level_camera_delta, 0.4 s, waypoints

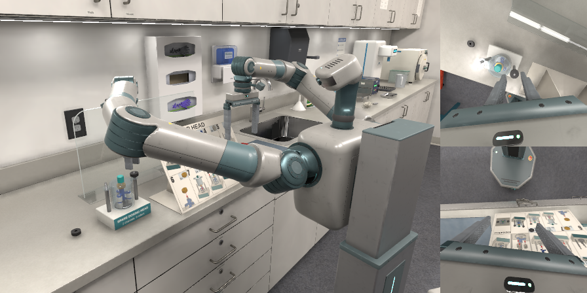R 86 380 1219, 0 100 0, -79 0 -61, 128. L -300 428 1027, 0 100 0, 21 0 98, 40. Base. Camera 615, 0 34 94, 100 0 0

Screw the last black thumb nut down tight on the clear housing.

R500500500 L463477465500427500500 B500500500
